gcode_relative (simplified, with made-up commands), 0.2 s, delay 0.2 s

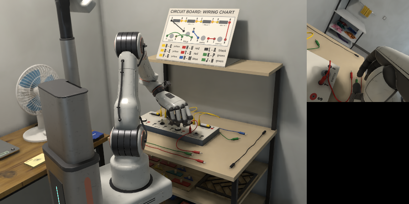R 452 136 851, 4 -23 -97, 11 -97 23, 8, tips 24 46 155, 25 88 157, 9 62 105, -14 57 94, -31 55 84. Camera -537 -967 1519, 56 75 -34, 79 -61 -5

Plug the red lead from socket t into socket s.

G91 G1 X-4.4 Y-8.3 Z-9.7 A1.4 B-4.2 C-9.9 S7.8
